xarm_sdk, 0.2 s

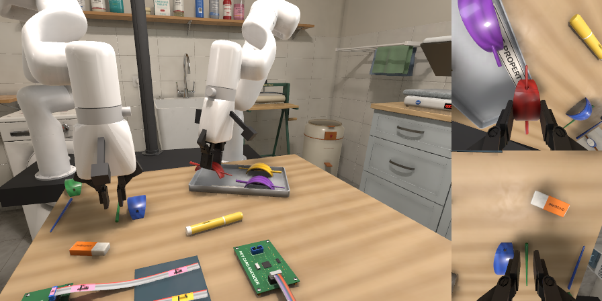R 525 -33 67, 0 0 -100, 12 -99 0, 20. L 414 189 88, 7 -16 -98, 75 -65 16, 39. Camera 1013 92 309, -93 21 -32, 22 98 0
right.set_servo_cartesian([525.4, -32.7, 67.3, 179.7, 0.1, 6.7])
right.set_gripper_position(191)
left.set_servo_cartesian([414.1, 188.5, 87.5, 170.9, 4.4, 48.5])
left.set_gripper_position(372)

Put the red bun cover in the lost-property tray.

right.set_servo_cartesian([524.8, -32.5, 67.2, 179.9, 0.0, 6.8])
left.set_servo_cartesian([400.9, 234.4, 86.5, 176.2, 2.3, 54.7])
left.set_gripper_position(3)
